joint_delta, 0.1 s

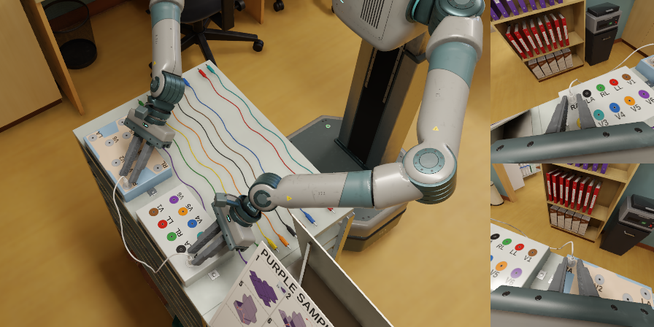R joints 84 20 -103 77 46 -46 64, 861 -53 77, 68 18 -71, 27 -96 1, 22. L joints 83 40 -102 84 51 -38 51, 844 244 75, 67 -17 -72, -26 -97 -1, 22. Torso joints 740. Base. Camera 1055 734 1241, -33 -45 -83, -81 59 0

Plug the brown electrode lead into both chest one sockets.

R560532482587574443452500 L567533471577569440444500 T501 B500500500
